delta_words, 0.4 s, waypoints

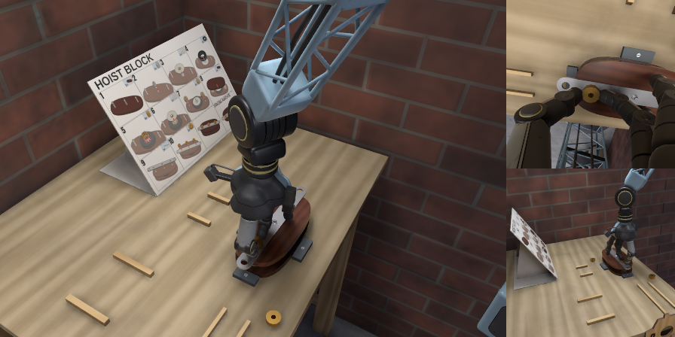R 17 613 545, -1 100 0, 40 0 92, 23, tips 0 -24 176, 30 95 176, 0 22 178, -30 95 176. Camera 688, 1 63 78, 100 -2 0

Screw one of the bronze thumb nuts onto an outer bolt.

R left 1 cw 44 tipleft 1 close 15t500507498i500500500m500489496r500500500
